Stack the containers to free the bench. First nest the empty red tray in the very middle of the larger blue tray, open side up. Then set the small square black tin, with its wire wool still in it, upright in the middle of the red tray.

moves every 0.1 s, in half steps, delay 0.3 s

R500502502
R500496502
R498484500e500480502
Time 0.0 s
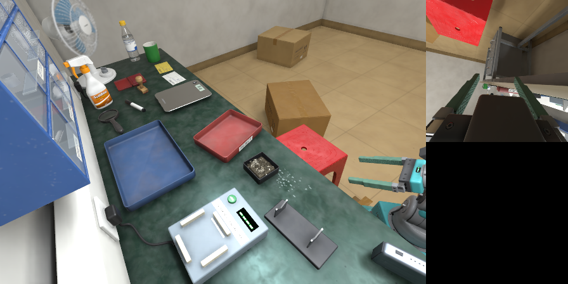C545 R589632347436550558435505424080e679576341

R498470500e500462500
R500458502e500452502
R500448502e501452506
R500450500e501454506
R500458500e500456502
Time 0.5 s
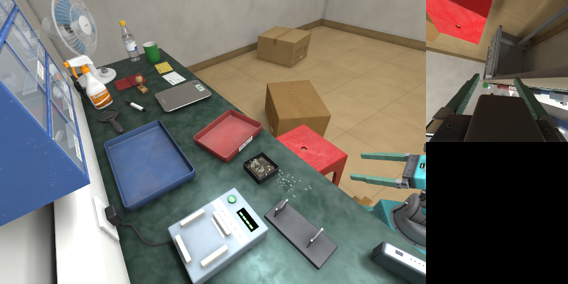C545 R589626347436550558435505424080e679570341

R498462502e500456500
R498464502e500456500
R500474502e500460498
R500490502e500478498
hold
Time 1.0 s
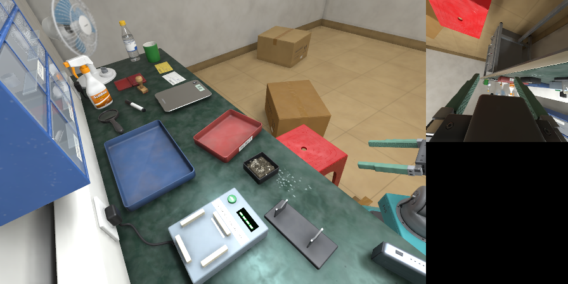C545 R589613347436550558435505424080e679558341

hold
hold
hold
R487496498492502510460
R475490497485502517460
R468488494480502522460
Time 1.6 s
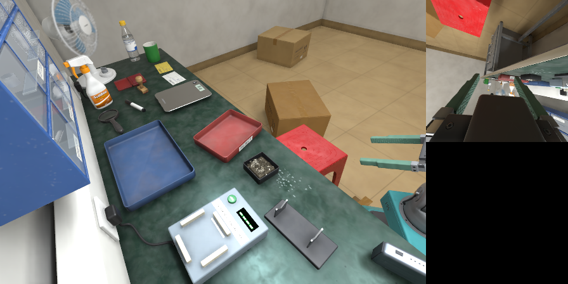C545 R589612347436550558435505424080e679555341

R464488495475504527500
R462486493473502528500
R464484495473500528466
R466484494470502526500
R466484494470502526500
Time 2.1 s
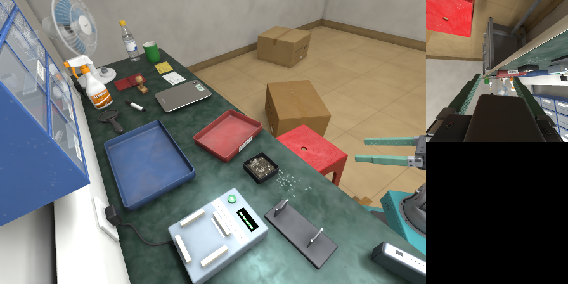C545 R581608346429547552434480428066e682556336

R466484494470502526500
R468482494470502524500
R468482494470502524500
R468484494468502524500
R468482494468504522500
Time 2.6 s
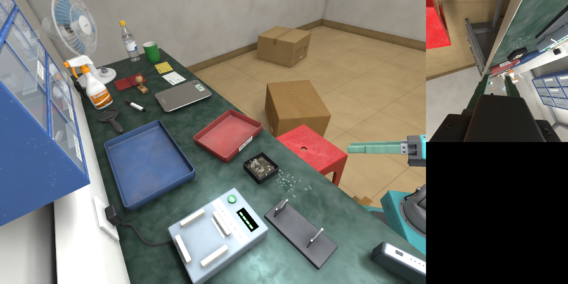C545 R572603344420542543440448440036e684557329

R471482495467504521500e492498491
R471482497467504521500e490496500
R469480498467504521500e487494505
R469480498467504519500e484492501
R469482500467506519500e483494497
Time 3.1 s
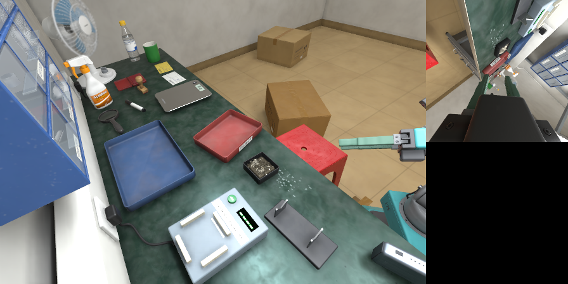C545 R564598342414537535451422462036e683557324

R469480500467506519500e481494496
R468480504467506517500e481492496
R469480506467508517500e477492498
R469480506467510517500e477492494
R467480508467510517500e474492493
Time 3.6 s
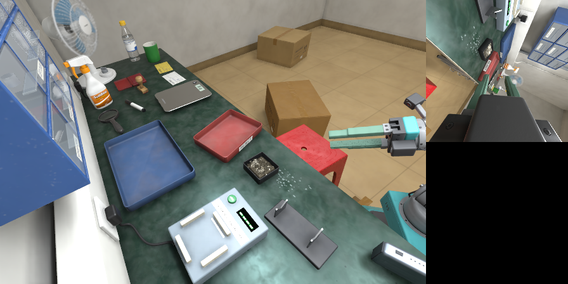C545 R556592341410532530464407491036e677555323

R465480509468510516500e471492497
R463482511468510516500e468492502
R464480513468512514500
R464480515468514514500
R463482517468514516500e464494493
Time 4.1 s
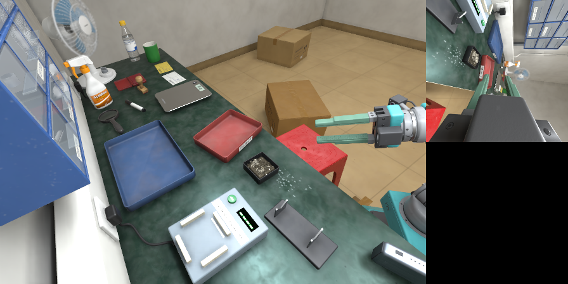C545 R546586343409528529478405524036e669553323

R460482516468514516500
R461482518468516514500
R463484517470516514500
R463488517470516514500
R461490518470518514500
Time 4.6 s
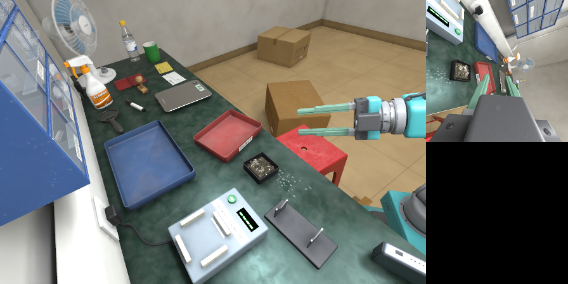C545 R536580346409526533495416554036e658551322

R461492518470518514500
R463496517470518514500
R462498515470520514500
R462504513472522514500
R461506511472520514500
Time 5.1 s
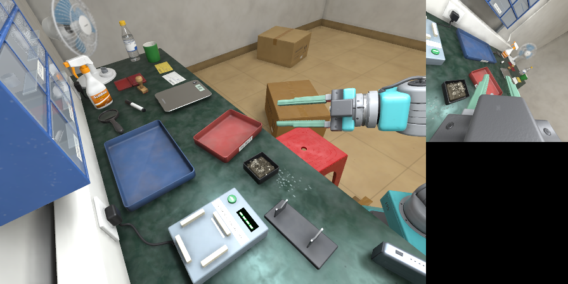C545 R525577351413527540514435575036e645550319

R463512509472520512500
R465520509471522510500
R468522502471522510500
R469528500471522508500
R470536493471522506500
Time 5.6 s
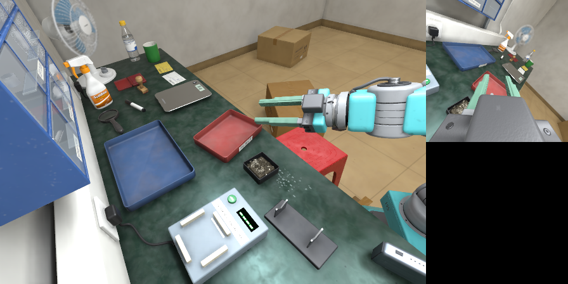C545 R514579354419531549536460584036e630552316

R471540487472524503500
R474552481472524501500
R475556478472524501500
R473566487475520499500
R471566495480516500500
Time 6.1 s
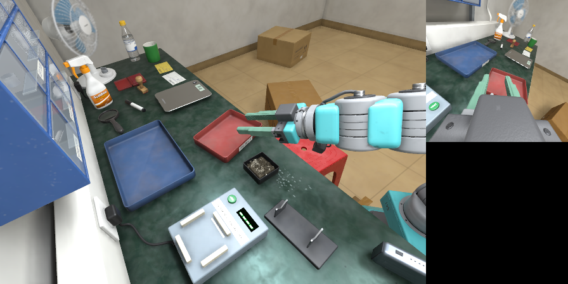C545 R505588352429543556556486582036e615556312

R473558507488512500500
R478544514
R488522510498500500500
R499508506498500500500
hold
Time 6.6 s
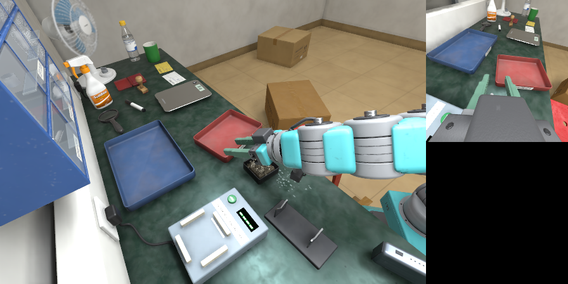C545 R497604350438553558568499573036e601563311

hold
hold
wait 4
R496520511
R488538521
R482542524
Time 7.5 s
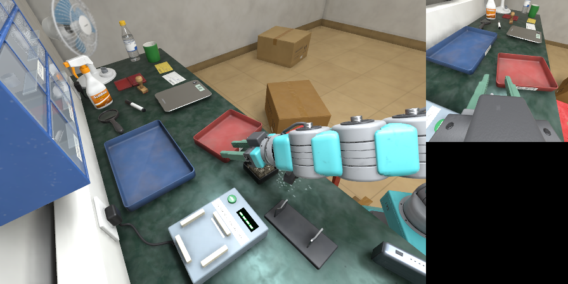C545 R496606351438554557568500573036e601563312

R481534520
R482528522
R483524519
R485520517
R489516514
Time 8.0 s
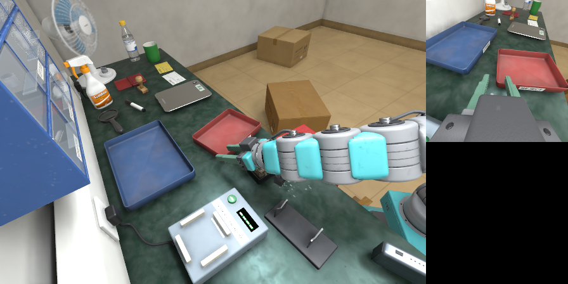C545 R491615356438554558568500573036e595568314

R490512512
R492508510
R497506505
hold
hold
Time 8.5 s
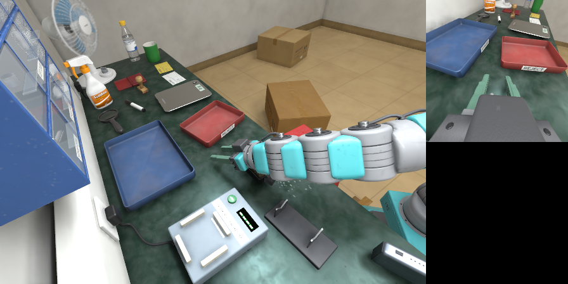C545 R488619360438554558568500573036e591570317

hold
R497474507
R492452514498500498500
R482460532498502498500
R470480546
R467500551500502500500
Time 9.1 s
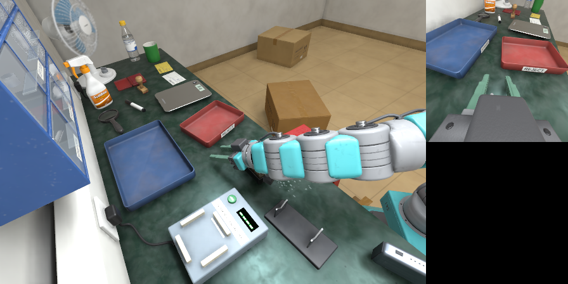C545 R487616361438554557568500573036e591569319

R468506545
R473518538
R477528531
R482524522
R485520517
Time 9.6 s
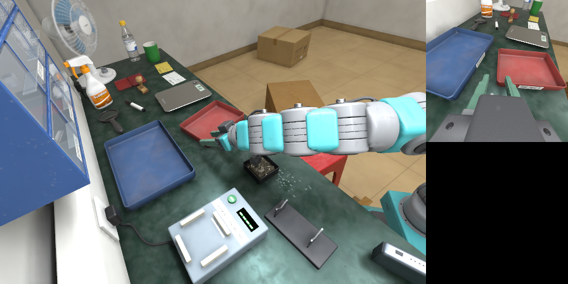C545 R479613372440556558569500572036e581572328

R489516514
R492512512
R495506507
hold
hold
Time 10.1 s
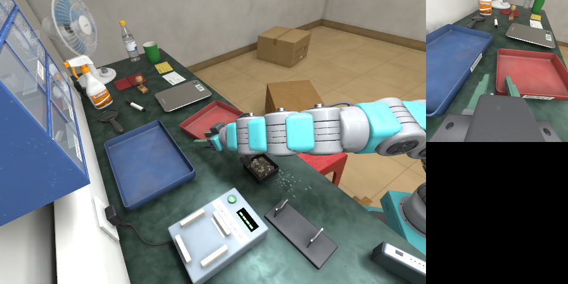C545 R474619377440555558569500572036e577576331

R502502502
R502502502500500500464
hold
hold
hold
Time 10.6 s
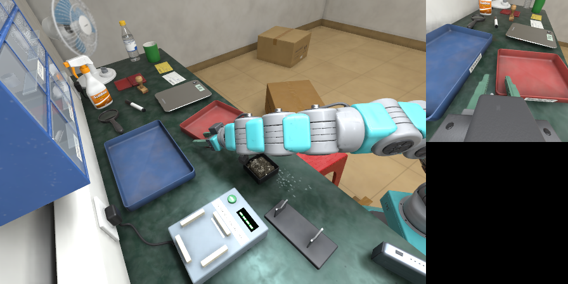C545 R473619377440555558569500572036e577577331

hold
hold
hold
hold
R502496502
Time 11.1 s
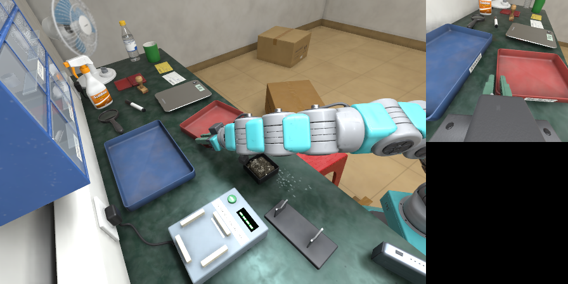C545 R473619377440555558569500572004e577577331

R502476502
R500452498
R491432485500494500500
R480432471502488500500
R459452447502478502500
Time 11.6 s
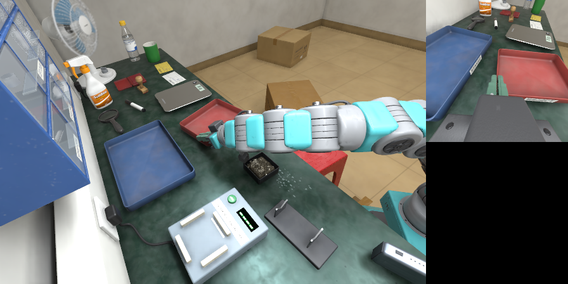C545 R473614377440555557569500572002e577575332

R441482426502468502500
R436500412500464502500
R439502416500464502500
R454502431500462502500
R470498449501462504500
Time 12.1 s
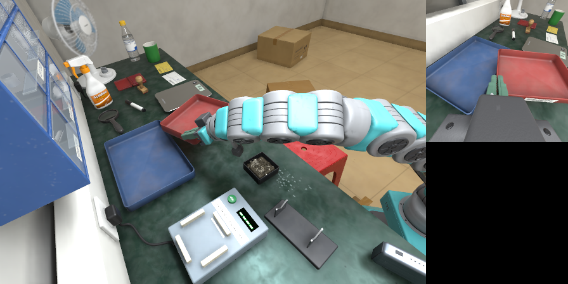C545 R461604361429556543551500586002e571577330

R485496462501462506500
R494498471501464504500
R497500474500464502500
R497500476501464504500
R498502480501464504500
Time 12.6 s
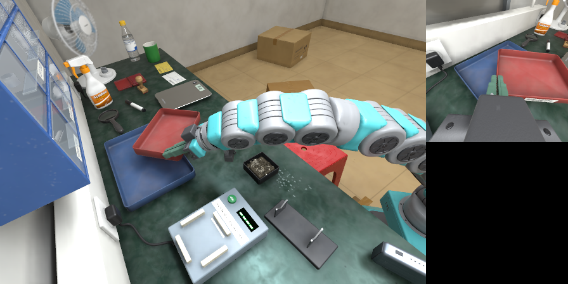C545 R453604347417554516519500598002e572577334

R504500487501464504500
R508502498499464504500
R512500508499464506500
R514500510499464506500
R514498510497464507500e482544546
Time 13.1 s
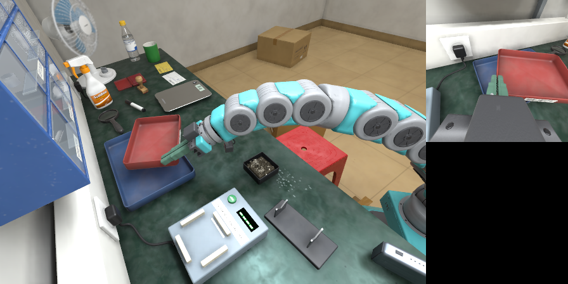C545 R453604342415551487485500599002e573578346

R512500510497466507500e473556540
R512498510499472506500e467558531
R512500508499478506500e466554527
R509500502499482504500e472548524
R507500503498488502500
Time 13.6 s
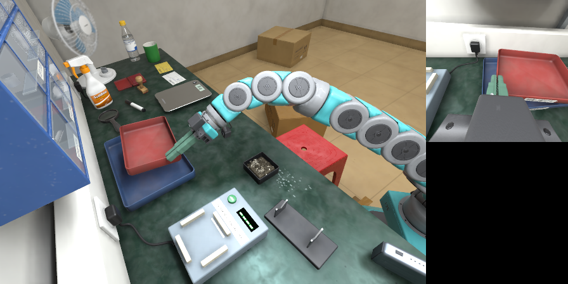C545 R456604345421546460455500590002e569588358

hold
R504502501500500500500
hold
hold
R502500502
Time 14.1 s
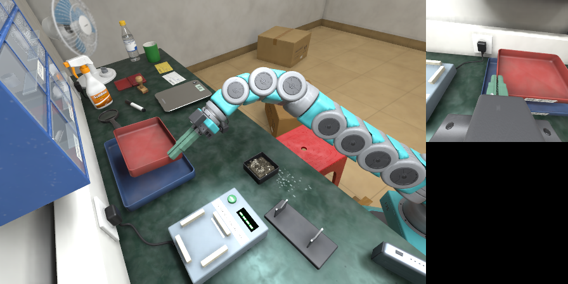C545 R457604345424545453447500585002e565595361

R502500502500500502500
R498510500502500500500
R488530500503500495500
R482542501505500493500
R484544501505500495500
R490532502504500497500
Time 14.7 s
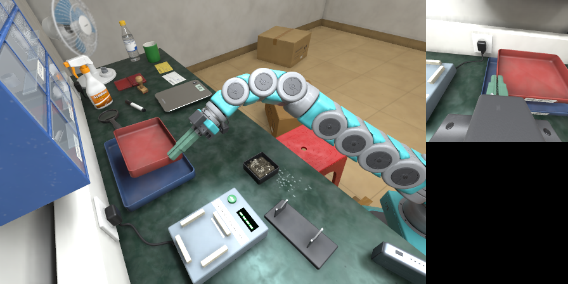C545 R456605345424546454448500585002e563596362

R494528503502500498500
R494526503502500498500
R496522501
R500516500
hold
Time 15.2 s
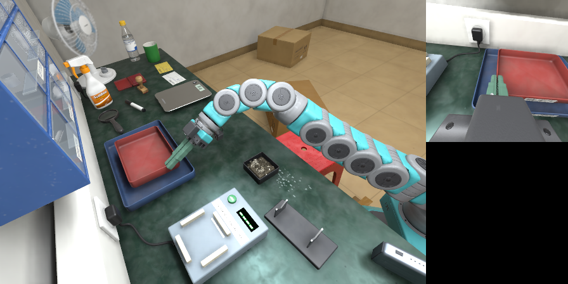C545 R452616345427551455447500585002e558602363

hold
hold
R503500504500502500515
hold
R502500502500500500500
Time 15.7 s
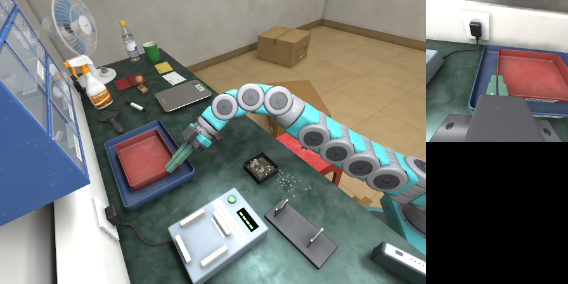C545 R451618345427552455447500585002e558603362

hold
R504502499
hold
R509494504
R519480513
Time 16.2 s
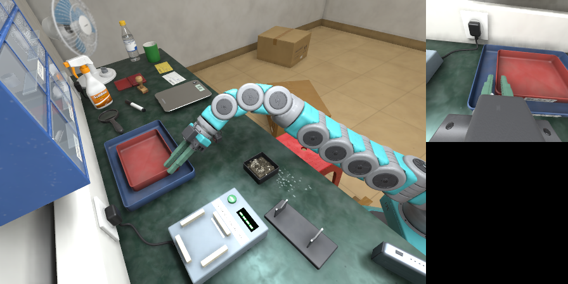C545 R451618345427552456448500585017e558603362

R532466518
R541456523
R541452523
R539454523
R529470515
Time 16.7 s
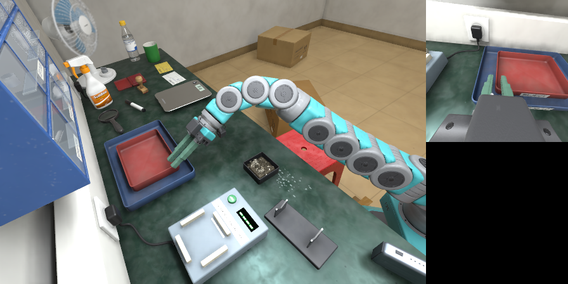C545 R456612349427552456448500585017e562598363

R516488507
hold
hold
hold
R504500499
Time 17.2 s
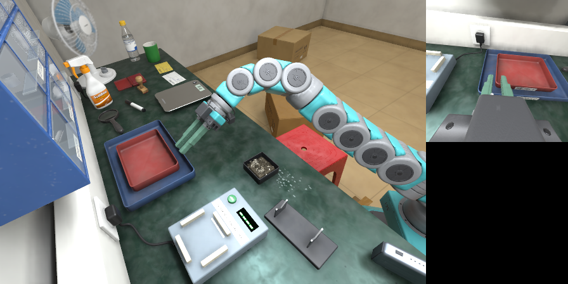C545 R462605352427552456448500585017e566593366

Re505484505
Re510474508
Re514474510
Re506482509
hold
hold
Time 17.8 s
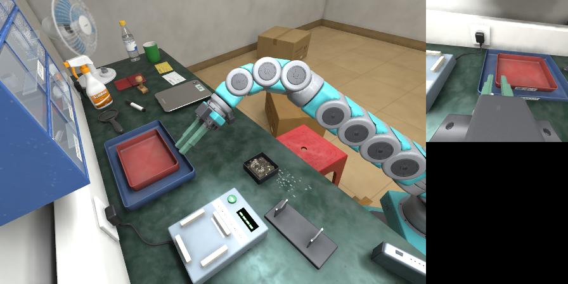C545 R462604352427552455448500585017e569588366

hold
R525498503500500500540
R550498505498500502540e558454503
R568494505498500502540e578444512
R572500504498500500540
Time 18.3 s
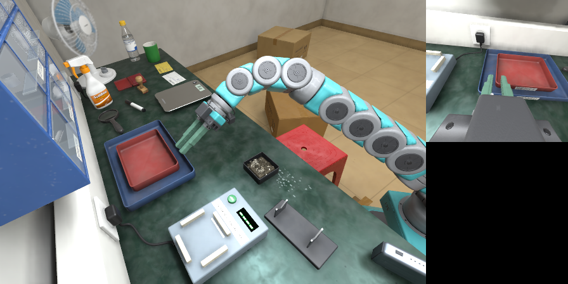C545 R463605352427552456448500585017e572585367

R575498508500500500540
R583498508500498500540
R595498508500498500537
R601496507498498500500
R601496507
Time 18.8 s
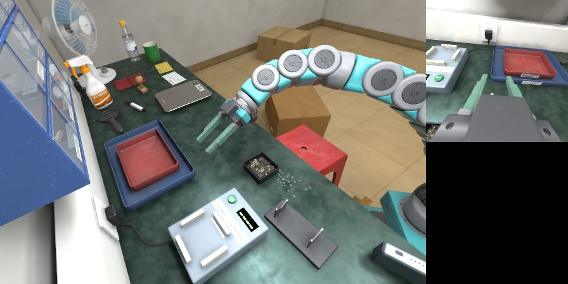C545 R483604353426549455448500585052e596571373

R602498509498498498500
R601500507500498500500
R602498509500498500500
R600500509498498500500
R591508507
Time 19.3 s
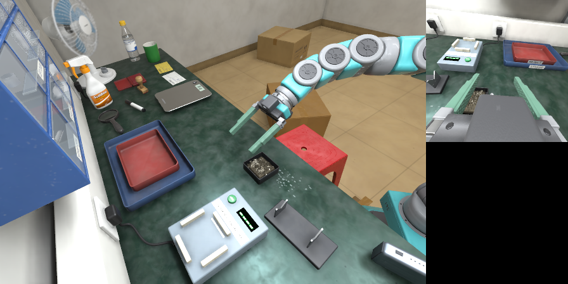C545 R511603355424547454448499585080e624565381

R577514499498498498500
R544526494
R512534488500498498500
R496526491
hold
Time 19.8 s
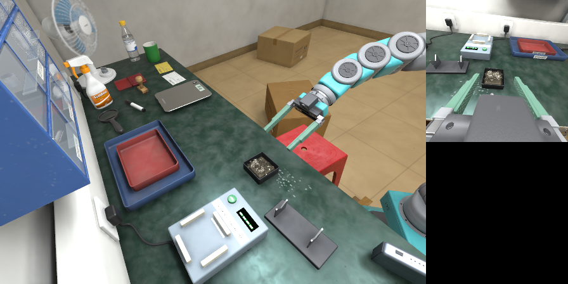C545 R532606354424545453448500585080e645566385

hold
hold
R489520494
R477538488
R473540485500502500500
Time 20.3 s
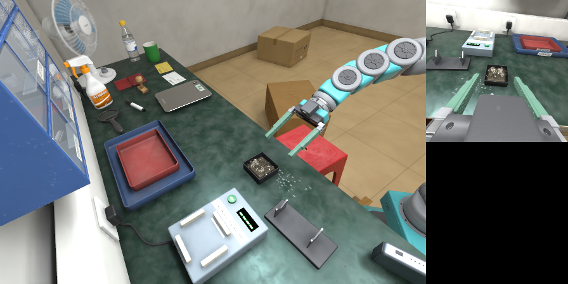C545 R531609353424545453447500585080e644567386

R475532485
R477526484
R479522488
R484518491
R488514492
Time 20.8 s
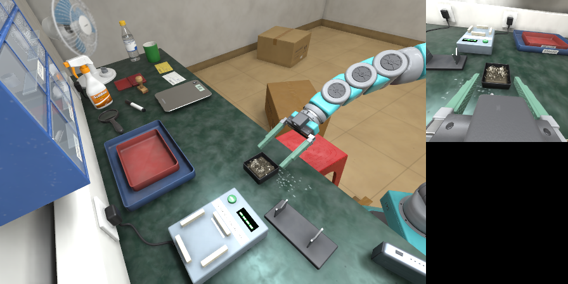C545 R524618349424545453447500585080e636572386

hold
hold
R502500500
hold
hold
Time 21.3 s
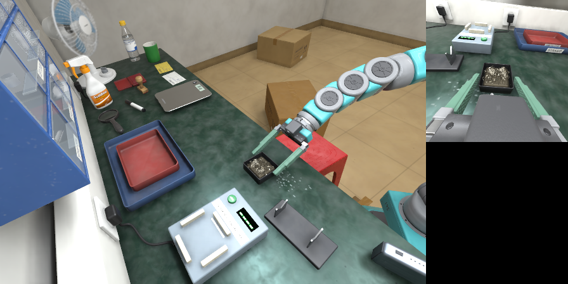C545 R521620347424545453448500585080e633573386

hold
R502500502500500500460
R502502502500500500460
R502502500500500500460
R502500500500500500460
R502500500500500500490
R502500500500500502490
R506488501500500502490
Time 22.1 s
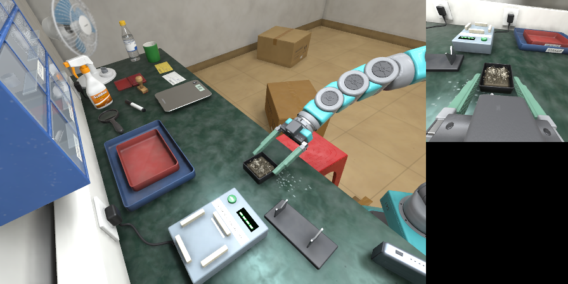C545 R521620347424546453448500585075e633573386

R514466499
R520444500
R520430500498504500500
R491442506498510500500
R441472511500516500500
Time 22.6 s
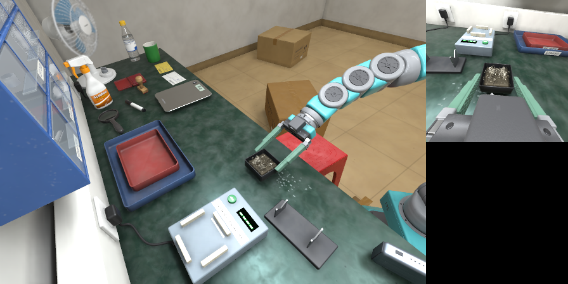C545 R524613347424546454448500585075e637569384

R403494517500520502500
R393504516500522502500
R394502518499522504500
R396502520499522504500
R396502520500524502500
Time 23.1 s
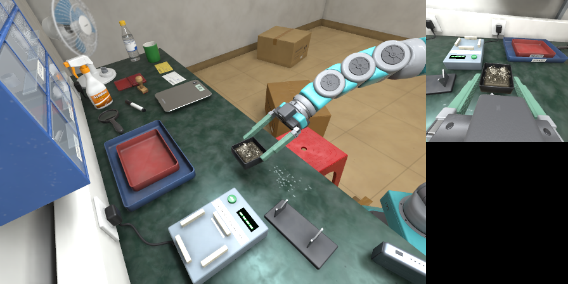C545 R507606350419547464460500592075e624563374

R396500520500524502500
R396500518501522504500
R398502520501522504500
R398502522501524504500
R398502520499522504500
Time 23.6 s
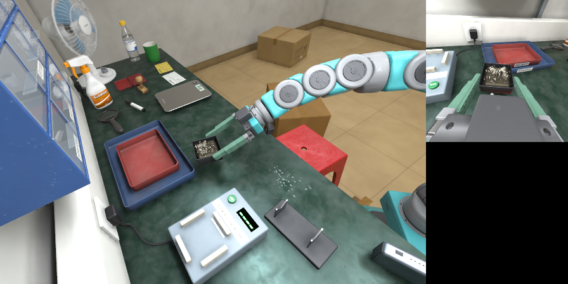C545 R478606355414547481478500598075e599566362

R402502519499520504500
R408500520501518504500
R424500517501516504500
R439500514499514506500
R463500511
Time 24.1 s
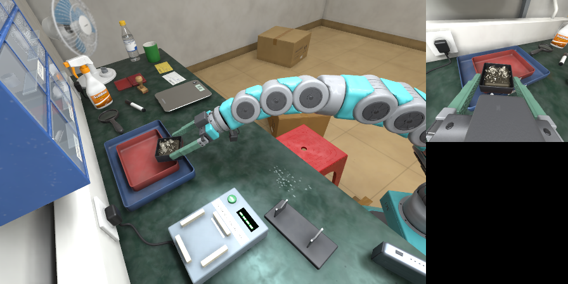C545 R451607359412547497497500600075e574578352

R485500509500504502500
R500496508500502502500
hold
hold
hold
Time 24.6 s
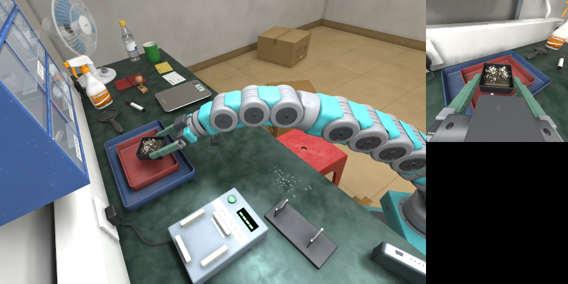C545 R442607360411546503504500600075e564587352

hold
hold
R502498500
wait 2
R502498502
R500500502
R487514505500502502500
R475528507500504502500
R473536505
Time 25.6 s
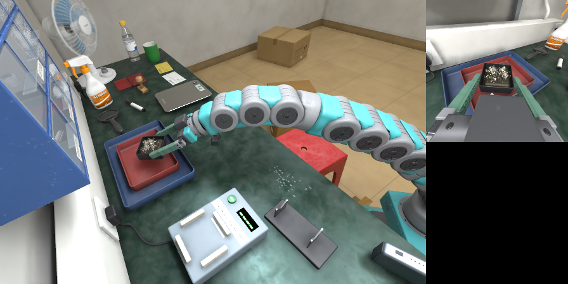C545 R442607360411546503504500600075e564587352

R476532505
R485524505498502502500
R491526504
R494524503500500500500
R496518501
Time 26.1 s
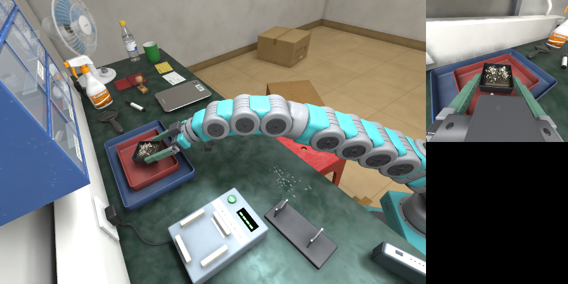C545 R435613361411545505506500600075e557596352

R498510502
hold
hold
hold
R502500500500500500510
